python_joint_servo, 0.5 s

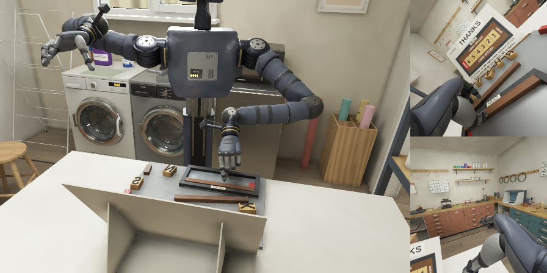R joints 63 111 -38 141 -127 61 -64, 442 -404 432, 74 21 -64, 51 -80 33, 96, tips 15 -12 123, 21 106 124, 4 106 125, -13 107 122, -28 104 102. L joints 57 36 -91 122 -1 -79 78, 495 61 69, 36 3 -93, -90 25 -34, 17, tips 15 -24 124, 16 -70 126, 6 -43 74, -10 -40 66, -21 -39 60. Torso joints 757. Base. Camera 1309 -81 627, -89 8 -45, 7 100 3
right.servo_j([1.095, 1.936, -0.668, 2.466, -2.220, 1.070, -1.115])
right.gripper.move(0.096)
right.move_thumb(0.015, -0.012, 0.123)
right.move_index(0.021, 0.106, 0.124)
right.move_middle(0.004, 0.106, 0.125)
right.move_ring(-0.013, 0.107, 0.122)
right.move_little(-0.028, 0.104, 0.102)
left.servo_j([0.990, 0.631, -1.593, 2.134, -0.025, -1.375, 1.366])
left.gripper.move(0.017)
left.move_thumb(0.015, -0.024, 0.124)
left.move_index(0.016, -0.070, 0.126)
left.move_middle(0.006, -0.043, 0.074)
left.move_ring(-0.010, -0.040, 0.066)
left.move_little(-0.021, -0.039, 0.060)
torso.move(0.757)
base.move(0.000, 0.000, 0.000)

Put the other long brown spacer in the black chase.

right.servo_j([1.095, 1.935, -0.665, 2.465, -2.216, 1.072, -1.118])
left.servo_j([1.007, 0.652, -1.509, 2.049, 0.176, -1.178, 1.434])
left.gripper.move(0.022)
left.move_thumb(0.015, -0.021, 0.124)
left.move_index(0.015, -0.073, 0.125)
left.move_middle(0.006, -0.043, 0.075)
left.move_little(-0.021, -0.039, 0.059)
